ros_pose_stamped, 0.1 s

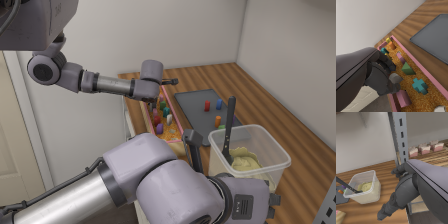R 393 -232 297, 4 73 -68, 99 -12 -7, 96, tips 15 -12 123, 26 105 124, 5 106 125, -16 106 122, -40 102 103. L 240 375 84, 1 4 -100, 16 -99 -4, 37, tips 15 -21 125, 23 -73 126, 5 -73 126, -11 -40 66, -27 -38 59. Base. Camera 255 -588 698, 4 83 -56, 100 -3 3
right_pose: {position: {x: 0.3929, y: -0.2323, z: 0.2968}, orientation: {x: -0.696, y: -0.596, z: -0.277, w: 0.289}}
right_gripper: {position: 0.0960}
right_thumb: {thumb_x: 0.0151, thumb_y: -0.0121, thumb_z: 0.1231}
right_index: {index_x: 0.0259, index_y: 0.1054, index_z: 0.1244}
right_middle: {middle_x: 0.0050, middle_y: 0.1063, middle_z: 0.1253}
right_ring: {ring_x: -0.0161, ring_y: 0.1062, ring_z: 0.1217}
right_little: {little_x: -0.0397, little_y: 0.1020, little_z: 0.1032}
left_pose: {position: {x: 0.2396, y: 0.3753, z: 0.0836}, orientation: {x: -0.997, y: -0.078, z: -0.009, w: 0.019}}
left_gripper: {position: 0.0366}
left_thumb: {thumb_x: 0.0152, thumb_y: -0.0213, thumb_z: 0.1246}
left_index: {index_x: 0.0228, index_y: -0.0731, index_z: 0.1257}
left_middle: {middle_x: 0.0050, middle_y: -0.0726, middle_z: 0.1256}
left_ring: {ring_x: -0.0113, ring_y: -0.0402, ring_z: 0.0660}
left_little: {little_x: -0.0271, little_y: -0.0378, little_z: 0.0592}
base: {forward: 0.0000, left: 0.0000, turn_left: 0.000}

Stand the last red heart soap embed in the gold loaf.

right_pose: {position: {x: 0.3927, y: -0.2324, z: 0.2970}, orientation: {x: -0.696, y: -0.596, z: -0.277, w: 0.289}}
right_thumb: {thumb_x: 0.0150, thumb_y: -0.0120, thumb_z: 0.1231}
left_pose: {position: {x: 0.2396, y: 0.3753, z: 0.0866}, orientation: {x: -0.997, y: -0.078, z: -0.009, w: 0.019}}
left_gripper: {position: 0.0367}
left_thumb: {thumb_x: 0.0153, thumb_y: -0.0217, thumb_z: 0.1246}
left_index: {index_x: 0.0230, index_y: -0.0726, index_z: 0.1257}
left_middle: {middle_x: 0.0050, middle_y: -0.0720, middle_z: 0.1255}
left_ring: {ring_x: -0.0115, ring_y: -0.0402, ring_z: 0.0661}
left_little: {little_x: -0.0271, little_y: -0.0377, little_z: 0.0593}
base: {forward: 0.0001, left: 0.0000, turn_left: 0.000}
